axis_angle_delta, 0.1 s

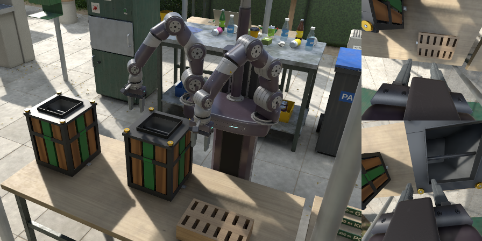R 226 -422 455, -1 0 -100, -9 100 0, 50. L 368 -7 453, 0 -1 -100, 6 100 -1, 50. Base. Camera 1524 463 1323, -77 -38 -51, -45 89 2

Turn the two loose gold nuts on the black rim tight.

right position: 4.2 1.0 0.2; rotation: 0.03 -0.09 1.00 7.3
left position: 2.2 5.0 0.6; rotation: 0.07 -0.03 1.00 6.8
base: 0.0 0.0 0.0
